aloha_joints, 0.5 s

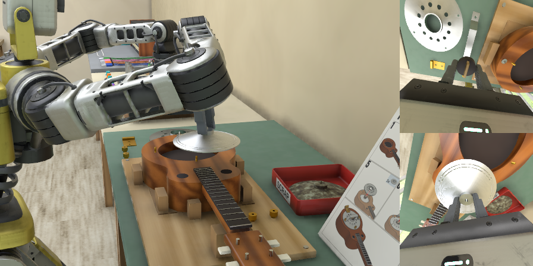R joints 117 52 -94 118 -74 102 -58, 372 -217 167, 8 -13 -99, 84 55 -1, 30. L joints 104 35 -89 98 -78 97 -131, 439 125 131, 0 0 -100, -27 -96 0, 41. Torso joints 347. Base. Camera -145 -1092 485, 47 82 -31, 87 -50 0
[1.809, 0.602, -1.561, 1.718, -1.354, 1.685, -2.285, 0.37, 2.041, 0.913, -1.649, 2.067, -1.299, 1.780, -1.005, 0.28, 0.347, 0.000, 0.000, 0.000]

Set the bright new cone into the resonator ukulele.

[1.808, 0.603, -1.561, 1.719, -1.355, 1.684, -2.285, 0.28, 1.983, 0.560, -1.621, 1.927, -1.305, 1.688, -1.020, 0.20, 0.347, 0.000, 0.000, 0.000]
